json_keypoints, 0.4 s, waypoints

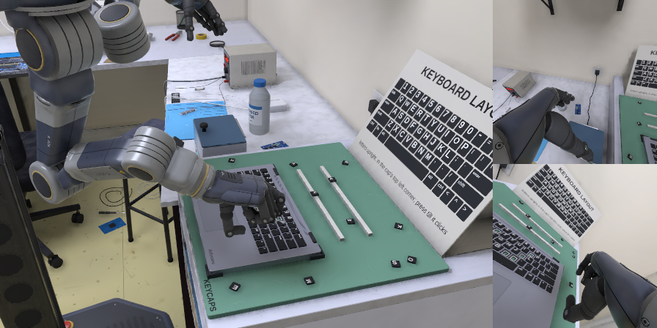R 329 -415 95, 27 -21 -94, 92 -23 31, 27, tips 16 15 109, 17 71 108, 6 43 74, -10 40 67, -21 39 60. L 451 137 283, 16 -48 -86, -91 -41 6, 96, tips 15 12 123, 21 -106 124, 4 -106 125, -13 -107 122, -28 -104 102. Base. Camera 46 -962 607, 36 77 -53, 90 -43 0
{"right": {"points": [296.8, -389.5, 207.4, 307.1, -409.9, 87.3, 350.3, -420.6, 102.0], "thumb": [15.7, 15.3, 108.8], "index": [16.7, 71.0, 107.6], "middle": [6.1, 43.3, 74.3], "ring": [-9.9, 39.7, 66.6], "little": [-21.3, 38.9, 59.6]}, "left": {"points": [432.0, 194.5, 386.3, 398.5, 113.3, 286.0, 504.2, 160.6, 279.4], "thumb": [15.0, 12.0, 123.1], "index": [21.1, -105.6, 124.2], "middle": [4.0, -106.2, 125.3], "ring": [-12.6, -106.9, 121.5], "little": [-28.2, -104.4, 102.2]}, "base": [0.0, 0.0, 0.000]}

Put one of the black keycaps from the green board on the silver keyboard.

{"right": {"points": [269.8, -420.0, 183.7, 272.4, -429.8, 63.0, 300.5, -446.4, 69.5], "thumb": [16.3, 26.6, 105.1], "index": [18.1, 58.6, 103.8], "middle": [6.1, 43.3, 72.3], "ring": [-9.9, 40.7, 64.6], "little": [-21.3, 39.9, 57.6]}, "left": {"points": [431.9, 194.7, 386.2, 398.5, 113.4, 286.0, 504.2, 160.8, 279.5]}, "base": [0.1, 0.0, 0.000]}
